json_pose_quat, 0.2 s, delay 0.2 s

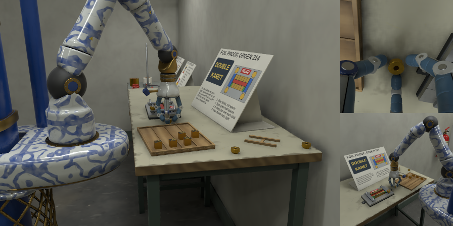R 387 215 18, -1 -1 -100, 24 97 -1, 34, tips 0 -25 146, 22 13 146, -22 13 147. Base. Camera 236 -938 359, 13 96 -26, 99 -14 -2
{"arm": {"position": [0.387, 0.215, 0.018], "rotation": [0.005, -0.120, -0.993, 0.003], "gripper": 0.034, "thumb": [0.000, -0.025, 0.146], "index": [0.022, 0.013, 0.146], "middle": [-0.022, 0.013, 0.147]}, "base": [0.000, 0.000, 0.000]}

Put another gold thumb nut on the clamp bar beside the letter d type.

{"arm": {"gripper": 0.021, "thumb": [0.000, -0.019, 0.146], "index": [0.016, 0.010, 0.146], "middle": [-0.015, 0.009, 0.147]}}
